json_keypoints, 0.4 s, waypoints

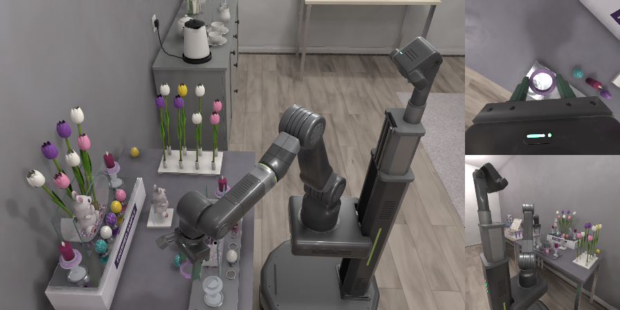R 501 414 183, 14 10 -98, 65 -76 2, 55. Base. Camera 329 1035 1123, 5 -77 -64, -100 -6 -1
{"arm": {"points": [483.9, 402.2, 301.0, 477.0, 442.8, 182.3, 525.6, 385.7, 183.6]}, "base": [0.0, 0.0, 0.000]}

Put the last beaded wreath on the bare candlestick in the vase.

{"arm": {"points": [426.2, 396.7, 257.1, 416.5, 437.5, 138.9, 467.4, 386.0, 139.2]}, "base": [0.0, -0.2, 0.000]}
